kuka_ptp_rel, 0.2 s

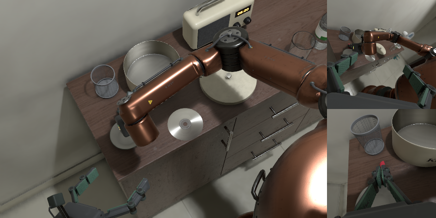R joints 56 44 -56 93 -156 97 97, 667 -282 24, 48 -50 -73, -73 -69 -1, 3. L joints 56 46 -32 87 -55 77 -38, 532 24 338, -23 -89 -39, -92 7 38, 138. Torso joints 386. Camera 322 265 1255, 16 -42 -89, -96 -27 -4

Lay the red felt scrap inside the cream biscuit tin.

R: PTP_REL {A1 3.05, A2 2.47, A3 -1.33, A4 2.07, A5 4.05, A6 0.58, A7 0.76}
R: GRIP(4.1)
L: PTP_REL {A1 -0.05, A2 0.05, A3 0.04, A4 0.11, A5 0.01, A6 -0.02, A7 0.03}
